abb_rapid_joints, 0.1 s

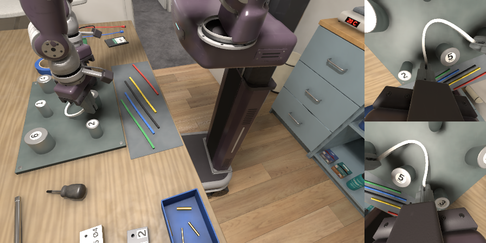R joints -25 51 24 79 15 25 -43, 450 21 889, -3 11 -99, 81 -58 -9, 4. L joints -2 40 33 93 23 17 -42, 417 153 891, -4 -12 -99, -37 -92 12, 4. Torso joints 810. Base. Camera 238 586 1317, -15 -63 -76, -99 16 6
T_ROB_R: MoveAbsJ [-25.1,51.0,24.1,79.0,15.5,25.3,-43.4], vmax, fine, tool0;
T_ROB_R: g_MoveTo 3.7;
T_ROB_L: MoveAbsJ [-1.7,40.3,32.6,93.1,23.0,17.5,-42.5], vmax, fine, tool0;
T_ROB_L: g_MoveTo 3.9;
Set_torso [810.1];
Set_base [0.0,0.0,0.0];

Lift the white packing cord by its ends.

T_ROB_R: MoveAbsJ [-24.8,50.4,24.4,79.8,17.3,25.9,-41.7], vmax, fine, tool0;
T_ROB_R: g_MoveTo 0.0;
T_ROB_L: MoveAbsJ [-1.3,39.8,32.8,94.3,24.6,18.9,-40.2], vmax, fine, tool0;
T_ROB_L: g_MoveTo 0.0;
